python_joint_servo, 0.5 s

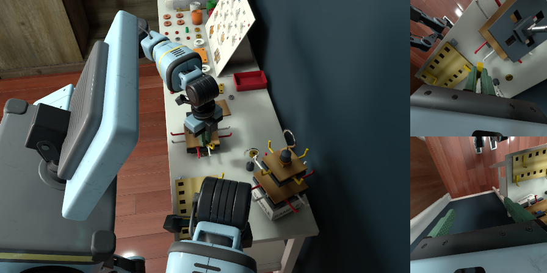R joints 154 44 -95 112 -55 100 -110, 388 -189 1182, 0 0 -100, 0 100 0, 110. L joints 138 61 -109 125 100 -85 5, 405 276 992, 0 0 -100, 83 56 0, 11. Torso joints 425. Base. Camera 342 -451 1837, 6 66 -75, 99 -13 -3
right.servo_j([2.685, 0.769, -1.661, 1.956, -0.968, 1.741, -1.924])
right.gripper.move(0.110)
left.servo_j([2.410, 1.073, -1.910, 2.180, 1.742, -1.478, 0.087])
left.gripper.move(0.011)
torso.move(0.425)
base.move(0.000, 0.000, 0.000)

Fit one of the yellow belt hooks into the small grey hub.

left.servo_j([2.443, 1.211, -1.855, 2.147, 1.765, -1.600, -0.453])
left.gripper.move(0.000)
